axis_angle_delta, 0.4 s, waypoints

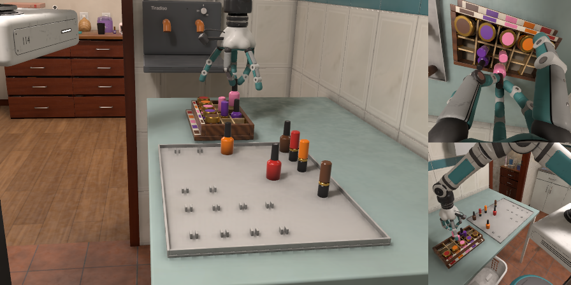R 525 439 137, 1 0 -100, 45 89 0, 10, tips 0 -13 146, 90 -30 145, 8 10 146, -8 11 146, -89 -29 145. Base. Camera 569 -847 394, -7 94 -33, 100 9 3

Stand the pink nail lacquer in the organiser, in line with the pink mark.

position: 0.0 0.0 -4.2; rotation: -0.51 0.86 0.02 0.5; gripper: 0.0; thumb: 0.0 0.9 -0.6; index: 0.0 0.0 0.0; middle: -0.6 -0.7 -0.5; ring: 0.6 -0.8 -0.5; little: 0.0 0.0 0.0
base: 0.0 0.1 0.0
